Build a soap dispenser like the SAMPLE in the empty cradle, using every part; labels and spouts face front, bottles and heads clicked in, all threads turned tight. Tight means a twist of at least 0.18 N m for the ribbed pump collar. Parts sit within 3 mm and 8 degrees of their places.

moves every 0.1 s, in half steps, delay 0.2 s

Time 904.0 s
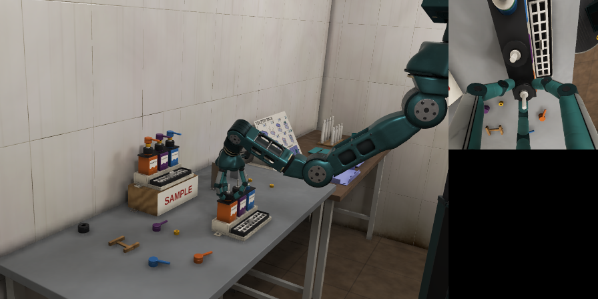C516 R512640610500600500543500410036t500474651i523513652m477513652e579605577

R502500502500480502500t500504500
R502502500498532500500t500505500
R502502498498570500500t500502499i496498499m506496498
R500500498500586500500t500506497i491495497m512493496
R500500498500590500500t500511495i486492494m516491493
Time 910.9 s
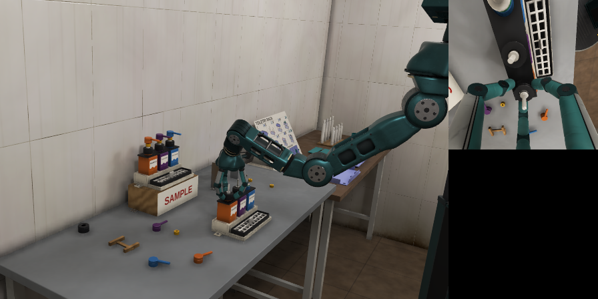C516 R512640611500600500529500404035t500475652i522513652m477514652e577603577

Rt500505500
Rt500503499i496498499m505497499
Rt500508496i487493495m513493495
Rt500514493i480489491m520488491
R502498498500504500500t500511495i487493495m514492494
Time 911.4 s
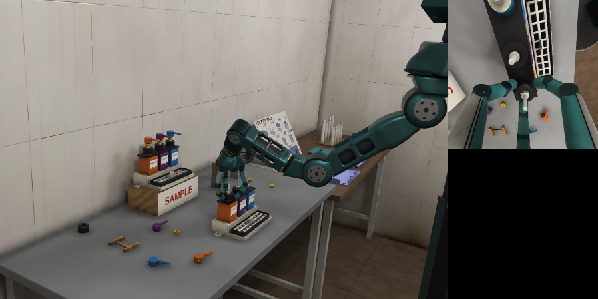C516 R512640611500600500529500404035t500479653i524514652m476514652e577603577

R502498498500534500500
R502498498500566500500t500512494i487492493m515491492
R500498498500584500500t500514493i484491492m518489491
R500498498500580500500t500515492i482489490m520488489
R500498498502550500500t500514493i482489491
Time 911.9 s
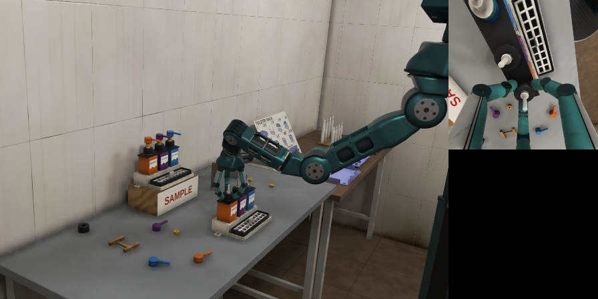C516 R512640611500600500505500400030t500480652i521512651m478513652e574600577

R498498498502520500500
hold
R498498498500504500500
hold
Rt500510495i486491493m515491493
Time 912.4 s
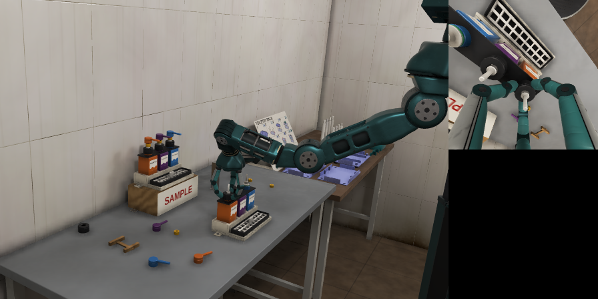C516 R512640611500600500469500405029t500480651i521512651m478513652e570593577

Rt500504498i495497498m505497498
Rt500499500i501500500m499500500
Rt500499500i501501500
Rt500499500i501501500m499501500
Rt500498500i501501500m498501500
Rt500494500i504502500m496503500
Rt500491500i505503500
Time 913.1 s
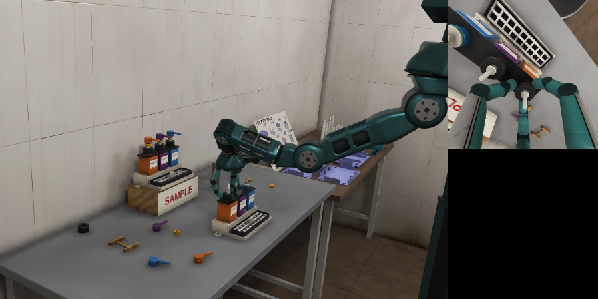C516 R512640611500600500468500405034t500478652i523513652m477513652e569593577

Rt500493500m498501500
Ri501501501
Rt500499501
hold
hold
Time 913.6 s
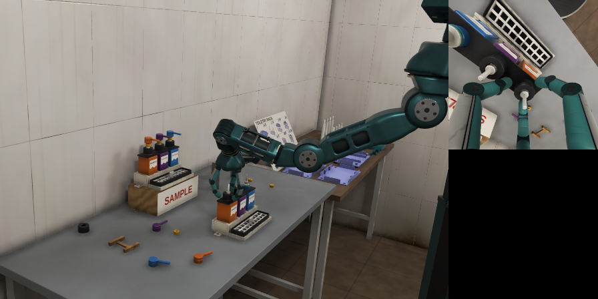C516 R512640611500600500467500405047t500469652i528516652m473516652e569593577

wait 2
R500486500
R502470498
R506452490500496500500
R517448479500490500500
R534468456500478500500
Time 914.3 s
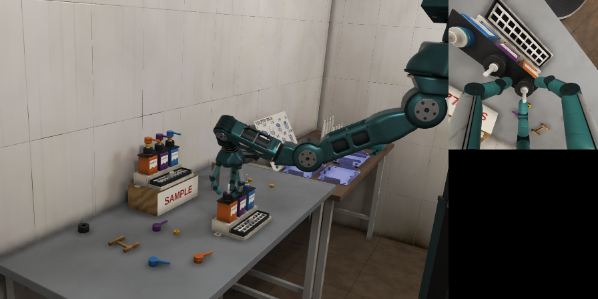C516 R512636610500600500468500405046t500468653i527516653m473516652e569592577

R549496432500466498500t500498500i502501500m498501501
R548522420500458498500
R532542419498454498500
R498562426498454498500
R467576434500458500500
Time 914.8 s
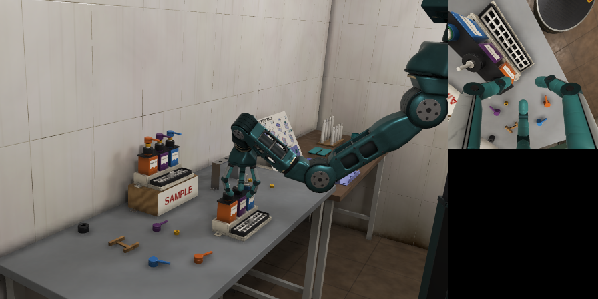C516 R522633595500600501495501400049t500467653i529517653m472516653e577605570

R451582442500460500500
R449578445500464500500
R458560458498474502500
R471540473498482502500
R487518487
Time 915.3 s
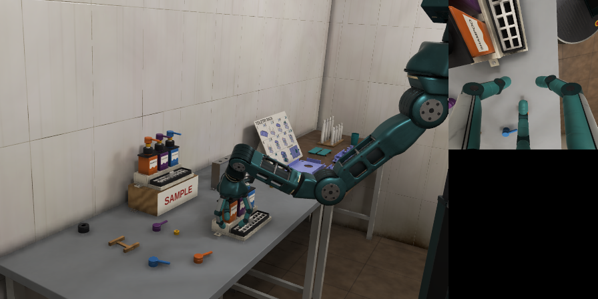C516 R513652578501600501531500405050t500467653i529517653m471517653e582611561

hold
R500500500500500502500
hold
B501500501
B506500507
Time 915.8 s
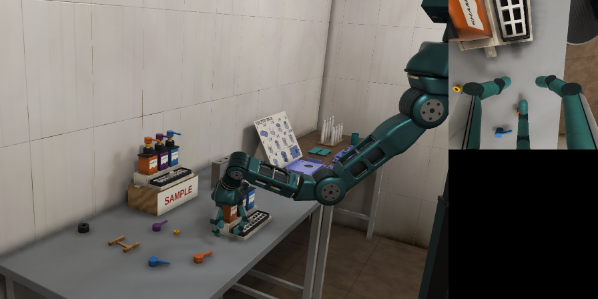C516 R510656576500600500537500407050t500467653i529517653m471517653e581610559

B515500519
R496502500 B526501533
R492504498 B536501546
B545502556
R494504496 B552503565
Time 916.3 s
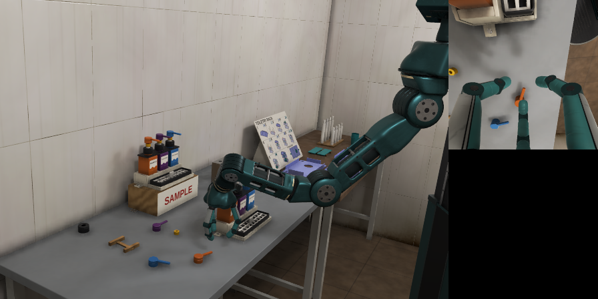C516 R502656566499600500543500410050t500467653i529517653m471517653e576611555

R498502496 B557504572
B560504574
B562504575
R500500498 B560504573
B556504570
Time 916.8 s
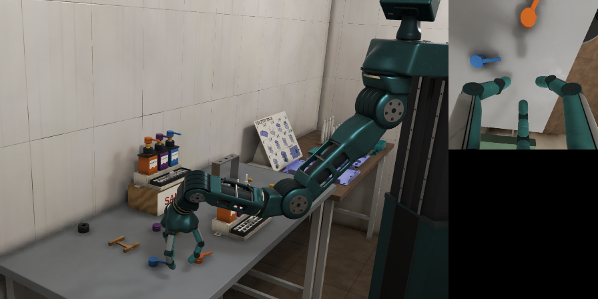C516 R475656522500600500564500423050t500467653i529517653m471517653e551610532

B551503564
B545503554
B536502544
R502498504 B526501531
B515501517
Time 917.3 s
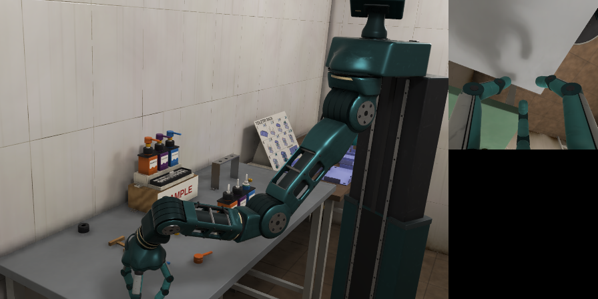C516 R462656476500600500581500441050t500467653i529517653m471517653e532610503

R502496508 B506501505
B503501493
B506501481
B511500470
B516500459
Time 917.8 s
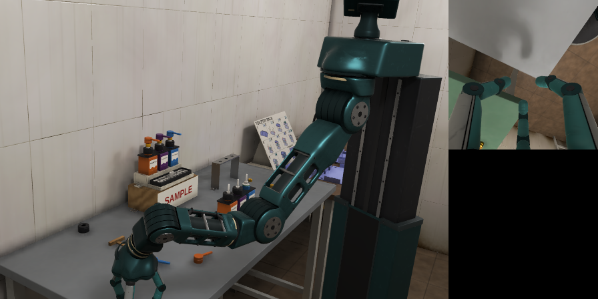C516 R459656470500600500583500444050t500467653i529517653m471517653e527610496

R494504500 B520500449
B523499440
B526499432
B528499426
R500500502 B530498420
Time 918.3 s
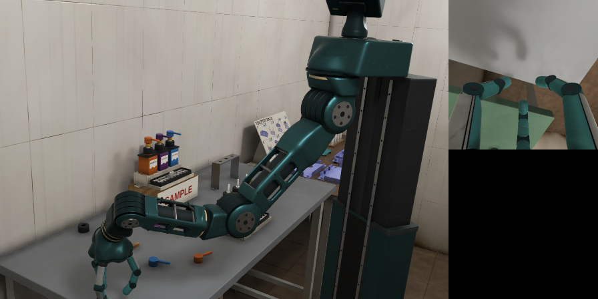C516 R440656489500600500572500430050t500467653i529517653m471517653e514610502

B532498415
R498502502 B532498416
B532497415
B532497416
B531497420
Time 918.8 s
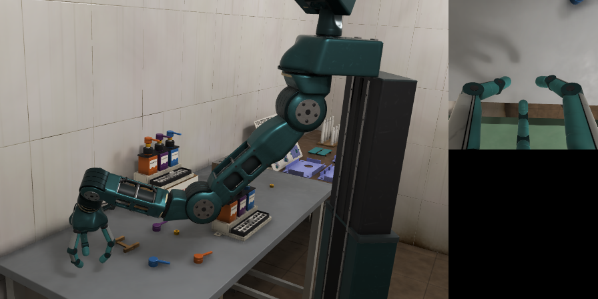C516 R417656528500600500549500413050t500467653i529517653m471517653e492610519

B528498427
B526498433
B524498440
B520498449
R500500498 B516499460
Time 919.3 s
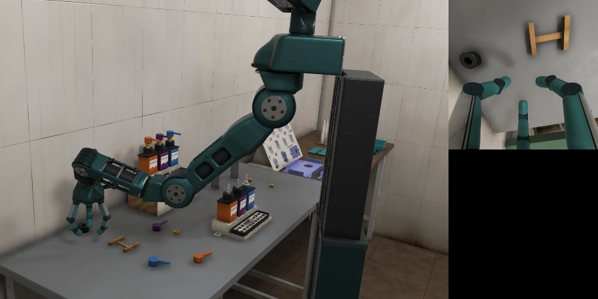C516 R406656569500600500524500403050t500467653i529517653m471517653e476610541

B512499471
B508499481
hold
R500498496
hold
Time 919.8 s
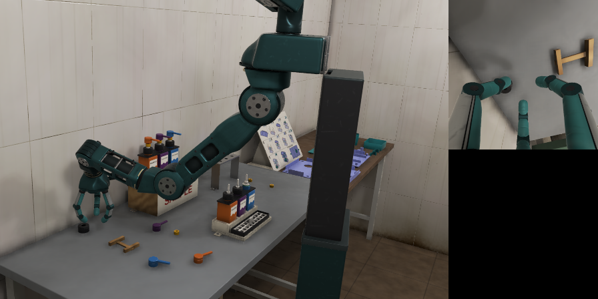C516 R405656588500600500512500401050t500467653i529517653m471517653e470610553

hold
hold
hold
R486502507 B500500500
R471504517
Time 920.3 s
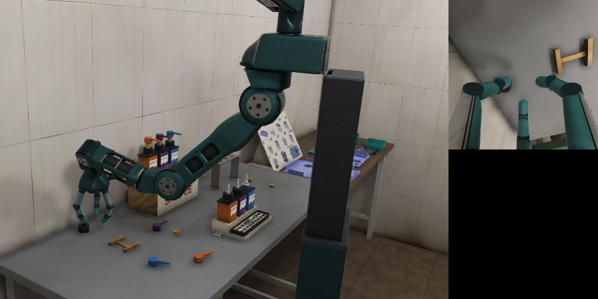C516 R405656587500600500512500401050t500467653i529517653m471517653e470610553

R455510526
R449518530500502500500
R459520522
R477518513
R492510504
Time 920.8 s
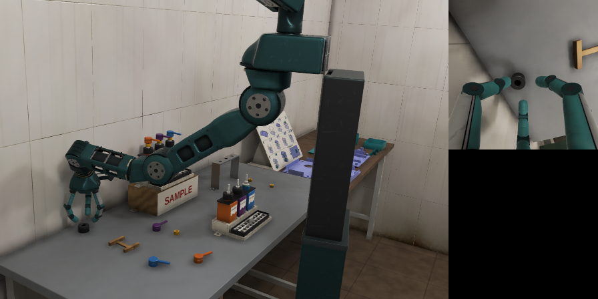C516 R396659593501600500511500401050t500467653i529517653m471517653e462601557

hold
hold
R500502500
hold
hold
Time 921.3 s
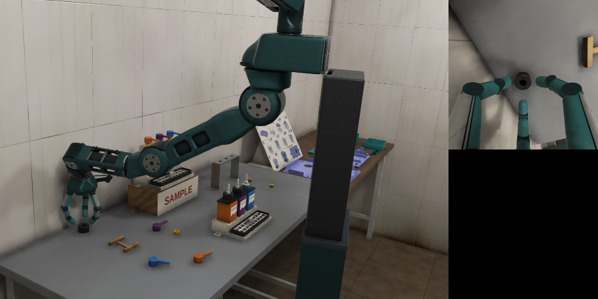C516 R394661593500600500511500401050t500467653i529517653m471517653e459596558

R502516502
R504532502
R502534502
R498528502
R498516500
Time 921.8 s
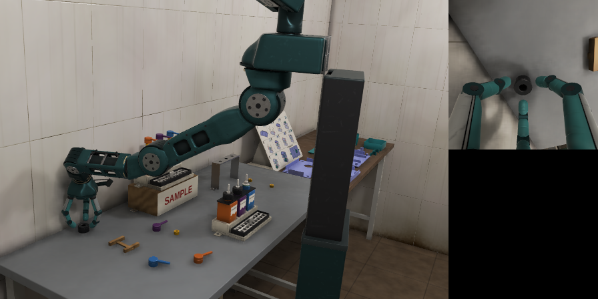C516 R394666594500600500511500401050t500467653i529517653m471517653e458595558

hold
hold
Rt500504500i497498500m503498500
Rt500506500i495497500m505497500
Rt500506500
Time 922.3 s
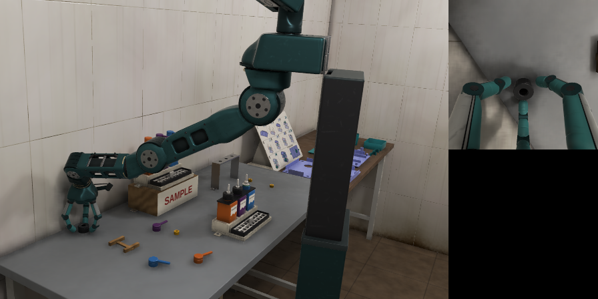C516 R394668594500600500511500401050t500467653i529517653m471517653e457593558

Rt500506500i495497500m505497500
Rt500506500i495497500m505497500
Rt500506500i495497500m505497500
Rt500506500i495497500m505497500
Rt500503498i496498498m505497498
